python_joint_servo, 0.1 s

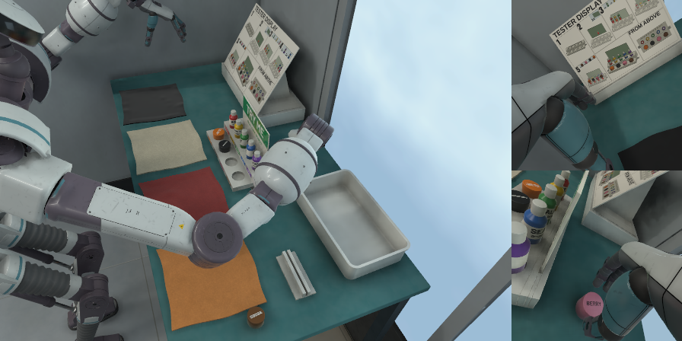R joints 92 29 -58 72 84 -69 -43, 875 -79 54, 5 -2 -100, 28 96 0, 56, tips 21 21 153, 30 96 154, 6 98 154. L joints 30 62 29 116 66 -91 11, 584 572 239, 0 0 -100, -100 0 0, 119, tips 21 13 152, 30 -130 154, 6 -130 154. Torso joints 409. Base. Camera 347 -914 968, 29 65 -70, 93 -37 4
right.servo_j([1.610, 0.502, -1.014, 1.260, 1.459, -1.197, -0.746])
right.gripper.move(0.056)
right.move_thumb(0.021, 0.021, 0.153)
right.move_index(0.030, 0.096, 0.154)
right.move_middle(0.006, 0.098, 0.154)
left.servo_j([0.521, 1.088, 0.511, 2.026, 1.148, -1.581, 0.187])
left.gripper.move(0.119)
left.move_thumb(0.021, 0.013, 0.152)
left.move_index(0.030, -0.130, 0.154)
left.move_middle(0.006, -0.130, 0.154)
torso.move(0.409)
base.move(0.000, 0.000, 0.000)

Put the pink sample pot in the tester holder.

right.servo_j([1.597, 0.499, -1.014, 1.252, 1.454, -1.185, -0.758])
right.gripper.move(0.060)
right.move_thumb(0.021, 0.018, 0.153)
right.move_index(0.030, 0.098, 0.155)
right.move_middle(0.006, 0.099, 0.155)
